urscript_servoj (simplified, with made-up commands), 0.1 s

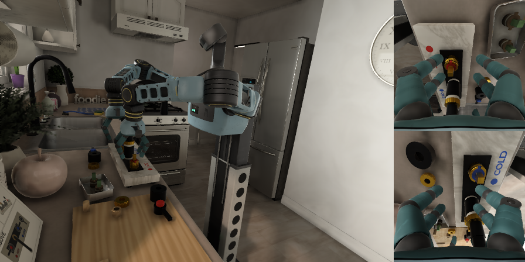R joints 119 41 -122 105 -66 66 56, 463 -135 128, 0 16 -99, -100 4 0, 51, tips 19 -34 131, 19 34 131, -19 33 131, -19 -34 131. L joints 105 34 -106 102 -75 72 61, 456 66 121, -1 -16 -99, 100 -7 0, 51, tips 19 34 131, 19 -34 131, -19 -33 131, -19 34 131. Torso joints 753. Base. Camera 678 818 412, -54 -81 -24, -84 53 9
right: servoj([2.0731, 0.7095, -2.1294, 1.8371, -1.1593, 1.1495, 0.9837])
right: rq_move(138)
right: set_thumb([0.019, -0.034, 0.131])
right: set_index([0.019, 0.034, 0.131])
right: set_middle([-0.019, 0.033, 0.131])
right: set_ring([-0.019, -0.034, 0.131])
left: servoj([1.8318, 0.5855, -1.8505, 1.7803, -1.3093, 1.2538, 1.0589])
left: rq_move(138)
left: set_thumb([0.019, 0.034, 0.131])
left: set_index([0.019, -0.034, 0.131])
left: set_middle([-0.019, -0.033, 0.131])
left: set_ring([-0.019, 0.034, 0.131])
set_torso([0.753])
set_base([0.000, 0.000, 0.0000])

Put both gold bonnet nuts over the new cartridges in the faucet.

right: servoj([1.9820, 0.5130, -2.1390, 1.5580, -1.1411, 1.1770, 0.9117])
right: rq_move(136)
right: set_index([0.019, 0.035, 0.131])
right: set_ring([-0.019, -0.033, 0.131])
left: servoj([1.8129, 0.6528, -1.9104, 1.7202, -1.3631, 1.2861, 0.9438])
left: rq_move(136)
left: set_thumb([0.019, 0.034, 0.130])
left: set_index([0.019, -0.035, 0.131])
set_base([0.000, 0.000, -0.0001])
